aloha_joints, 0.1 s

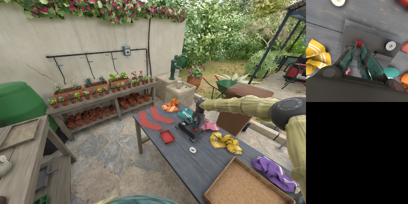R joints 106 -6 42 66 132 56 -112, 852 153 121, -1 0 -100, 30 95 -1, 15. Torso joints 742. Base. Camera 121 55 809, 65 51 -56, 62 -78 0
[1.845, -0.097, 0.726, 1.151, 2.297, 0.980, -1.948, 0.13, 0.742, 0.000, 0.000, 0.000]

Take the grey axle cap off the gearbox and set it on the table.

[1.868, -0.089, 0.736, 1.167, 2.300, 0.992, -1.936, 0.06, 0.743, 0.000, 0.000, 0.000]
